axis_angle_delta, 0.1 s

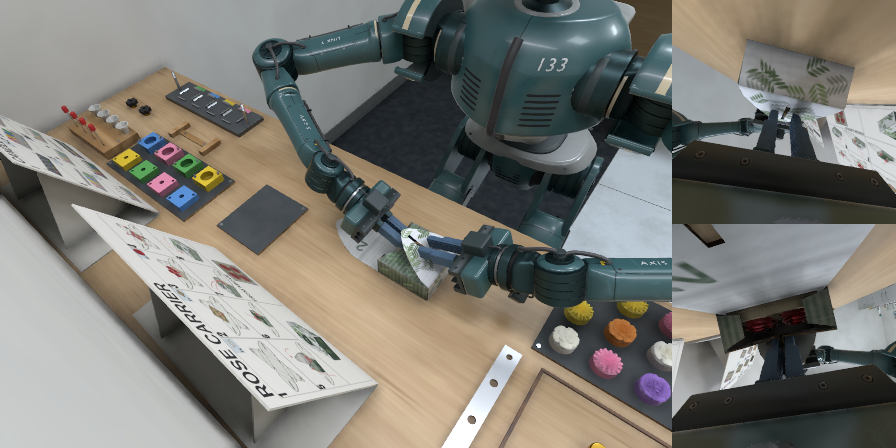R 406 -7 52, -1 93 -37, -100 -1 1, 6. L 405 30 73, 0 -92 -38, 100 0 0, 18. Base. Camera 806 226 659, -45 -47 -76, -64 76 -9

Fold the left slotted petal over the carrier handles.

right position: 0.0 -1.0 0.4; rotation: 0.90 -0.35 -0.24 0.2; gripper: 1.8
left position: 0.0 0.0 0.0
